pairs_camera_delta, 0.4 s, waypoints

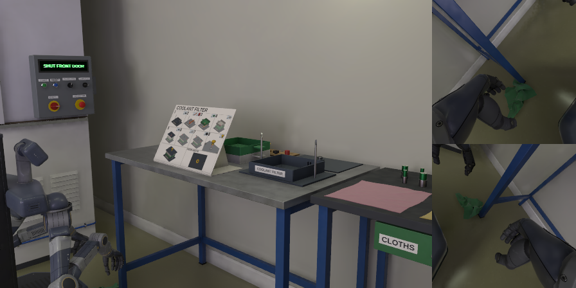R -519 624 1966, 1 98 17, 28 -17 94, 31, tips 15 23 125, 21 70 125, 4 70 125, -12 70 122, -28 72 109. L -733 617 2206, 1 99 17, -92 8 -39, 73, tips 15 -3 125, 21 -90 125, 4 -91 126, -12 -91 122, -27 -89 109. Base. Camera 1270, -1 -99 -17

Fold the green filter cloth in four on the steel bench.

R: position x=+1 y=+1 z=+0 grip=+1 thumb thumb_x=+0 thumb_y=+0 thumb_z=+0 middle middle_x=+0 middle_y=+1 middle_z=-1 ring ring_x=+0 ring_y=+0 ring_z=+0 little little_x=-1 little_y=+0 little_z=+0 | L: position x=+3 y=+7 z=+2 rotation rx=+0.0 ry=-1.5 rz=-0.2 grip=-1 thumb thumb_x=+0 thumb_y=+1 thumb_z=+0 index index_x=+0 index_y=+1 index_z=+0 middle middle_x=+0 middle_y=+0 middle_z=+0 ring ring_x=+0 ring_y=+1 ring_z=+0 little little_x=-1 little_y=-2 little_z=-1 | base forward=+0 left=+0 turn_left=+0.0
